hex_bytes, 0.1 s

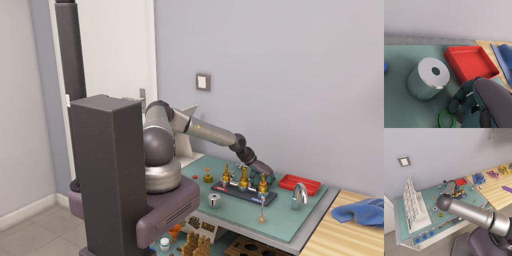R 291 717 1357, 0 100 0, 100 0 -1, 14, tips 17 25 106, 17 66 107, 6 43 72, -10 40 64, -21 39 58. Base. Camera 724, 0 32 95, 100 1 0

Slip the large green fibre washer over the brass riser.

8007FB7E9800800800FFF8008008008008008008008017EF8008007F080180D7EF800800800
